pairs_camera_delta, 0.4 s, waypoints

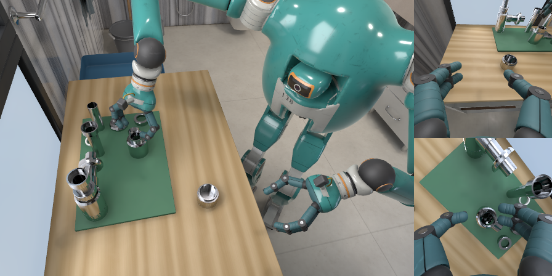R -212 -17 772, -33 79 53, -87 -46 15, 48, tips 0 -33 129, 12 32 131, -12 31 131. L 165 168 660, -90 37 22, -16 -77 62, 75, tips 0 47 145, 12 -46 146, -12 -46 146. Base. Camera 1508, 7 -63 -77

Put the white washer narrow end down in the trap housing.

R: position x=-133 y=-44 z=+38 rotation rx=+9.1 ry=-2.7 rz=-12.3 grip=-1 thumb thumb_x=+0 thumb_y=+0 thumb_z=+0 index index_x=+0 index_y=+0 index_z=+0 middle middle_x=+0 middle_y=+0 middle_z=+0 | L: position x=+0 y=+0 z=+0 grip=+1 thumb thumb_x=+0 thumb_y=+0 thumb_z=+0 index index_x=+0 index_y=+0 index_z=+0 middle middle_x=+0 middle_y=+0 middle_z=+0 | base forward=+0 left=+0 turn_left=+0.0
